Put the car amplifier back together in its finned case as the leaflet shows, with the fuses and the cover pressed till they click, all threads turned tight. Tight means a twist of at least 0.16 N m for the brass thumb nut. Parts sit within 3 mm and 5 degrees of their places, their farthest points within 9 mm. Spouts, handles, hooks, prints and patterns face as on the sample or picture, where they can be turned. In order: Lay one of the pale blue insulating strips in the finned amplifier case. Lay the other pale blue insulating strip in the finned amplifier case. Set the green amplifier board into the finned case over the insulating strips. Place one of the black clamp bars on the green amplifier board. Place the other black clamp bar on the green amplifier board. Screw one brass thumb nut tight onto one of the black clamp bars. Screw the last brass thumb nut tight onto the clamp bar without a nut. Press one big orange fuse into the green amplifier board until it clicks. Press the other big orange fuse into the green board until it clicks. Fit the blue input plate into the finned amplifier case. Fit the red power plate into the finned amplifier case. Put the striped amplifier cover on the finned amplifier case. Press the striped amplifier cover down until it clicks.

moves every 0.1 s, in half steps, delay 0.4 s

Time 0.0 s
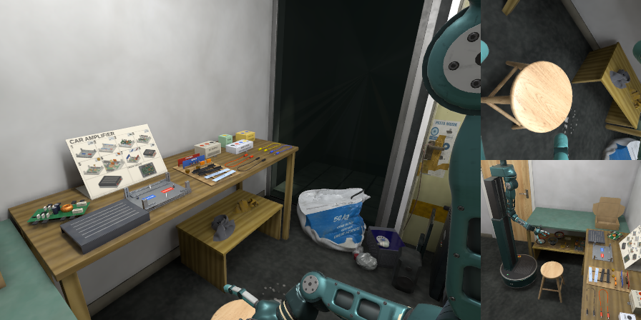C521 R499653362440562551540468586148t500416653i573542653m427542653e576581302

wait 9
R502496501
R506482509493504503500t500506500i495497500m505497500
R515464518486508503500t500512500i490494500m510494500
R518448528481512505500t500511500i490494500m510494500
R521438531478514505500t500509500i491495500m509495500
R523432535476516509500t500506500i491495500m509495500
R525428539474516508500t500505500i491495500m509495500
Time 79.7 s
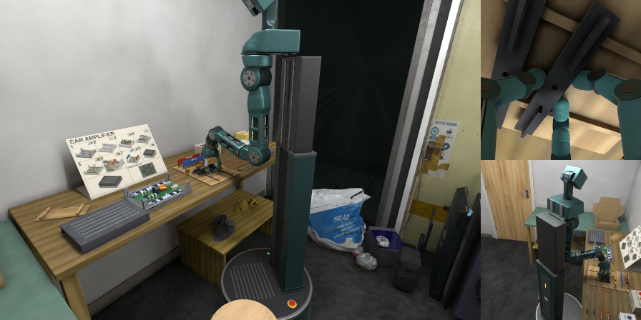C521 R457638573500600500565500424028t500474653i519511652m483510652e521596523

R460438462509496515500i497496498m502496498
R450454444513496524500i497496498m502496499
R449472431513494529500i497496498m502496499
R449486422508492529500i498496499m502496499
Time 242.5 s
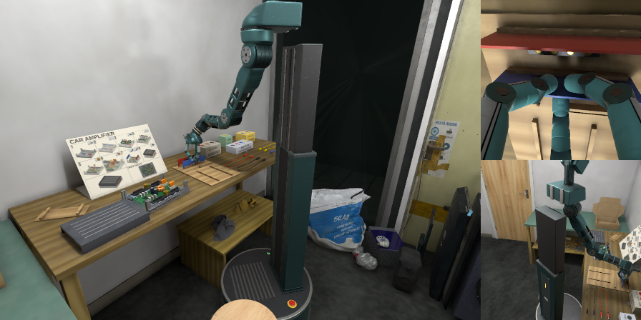C521 R428630605491599490595511529008t500488653i511506653m489506653e488560564

Rt500509494i489494491m516491490
Rt500513493i484491488m519489488
hold
hold
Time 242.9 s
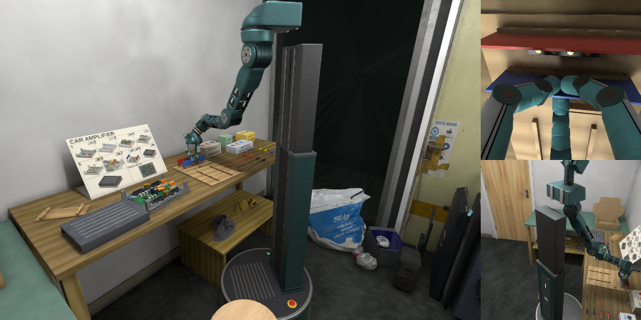C521 R428630605491599490595511529003t500490653i507504653m489506654e488560564

R500478500t500510495i485492490
R500458500502498501500
R500448500503488502500
R500448496505478503500
R499442494510472506500
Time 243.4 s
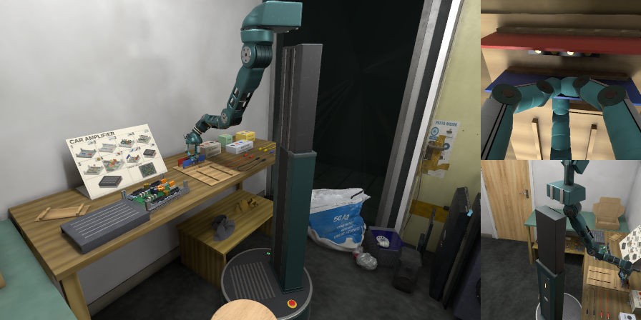C521 R428631605491599490595511529000t500493651i506504652m491505653e488560564

R497442489515466509500
R494444482522466514500
R494450475526468516500
R493456470527472517500
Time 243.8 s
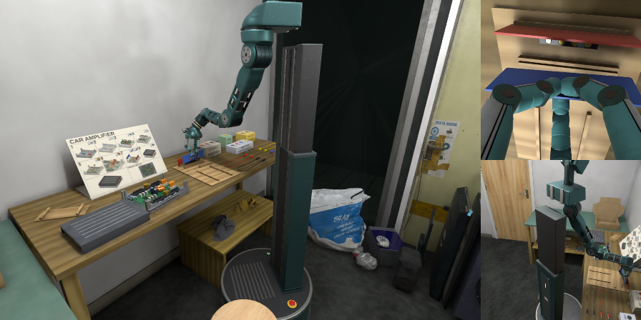C521 R428620605490599492592512537000t500493651i506504652m491505653e489561563

R492462467529474518500
R490468463532474517500
R487474459531474514500
R486478458529472513500
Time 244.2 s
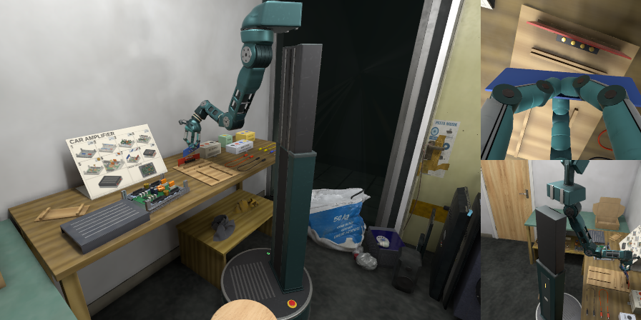C521 R427608602481598504579513560000t500493651i506504652m491505653e491564558

R486484458529470511500
R487488457529468506500
R487492457530468504500
R487496459528468503500
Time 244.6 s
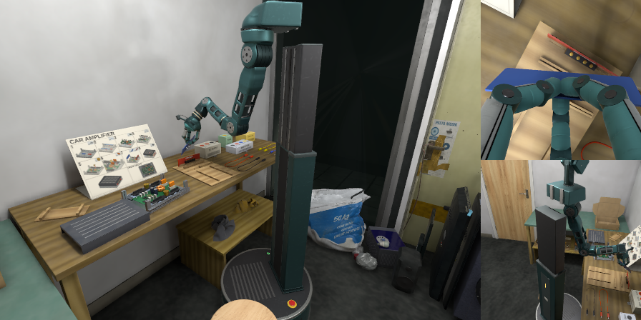C521 R424601594467592521564506577000t500493651i506504652m491505653e496569548

R486498461527466502500
R488500462526466500500
R488500462525466497500
R487500464524464496500
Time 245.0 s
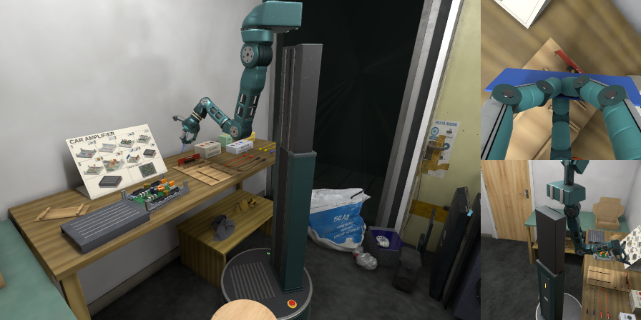C521 R421598585455583532544490589000t500493651i506504652m491505653e500571541

R488500467524464496500
R489500468524464496500
R489500468525464494500
R489500468525464494500
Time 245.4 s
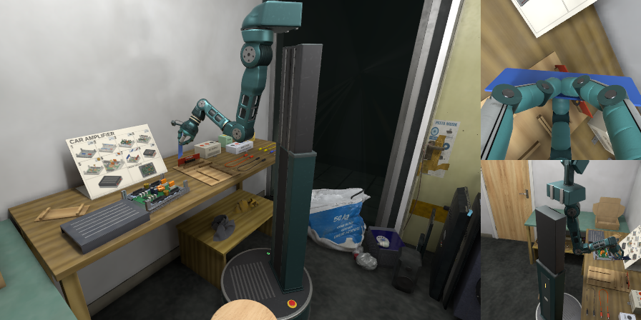C521 R418597577446576535520471594000t500493651i506504652m491505653e502572536

R490500470525464494500
R490502470525466494500
R489500472526466495500
R491500473526464495500
